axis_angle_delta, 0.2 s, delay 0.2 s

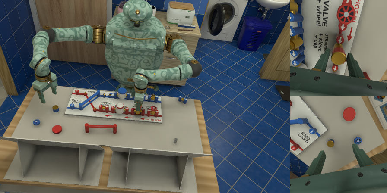R 559 -409 172, -1 1 -100, 91 -42 -1, 69. L 487 58 96, 0 1 -100, 100 -6 0, 43. Base. Camera 1419 24 1045, -73 5 -68, -3 99 11

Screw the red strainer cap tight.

right position: 0.0 0.0 0.0
left position: -0.1 0.1 0.1; rotation: 0.00 -0.01 1.00 48.9
base: 0.0 0.0 0.0
